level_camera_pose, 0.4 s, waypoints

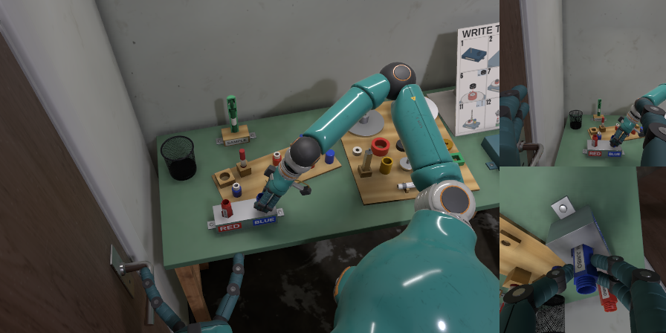R -21 986 702, -46 89 6, -24 -5 -97, 18, tips 0 -17 144, 12 18 146, -12 20 146. L -128 640 320, -18 -11 98, 98 3 19, 126, tips 0 75 145, 12 -74 147, -12 -74 147. Base. Camera 1068, -5 77 64, 100 6 0
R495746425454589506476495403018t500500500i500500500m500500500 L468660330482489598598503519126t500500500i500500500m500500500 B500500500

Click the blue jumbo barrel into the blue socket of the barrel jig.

R495745425457590506476495403026t500495500i500504499m500505499 L468660330482490598598503519126
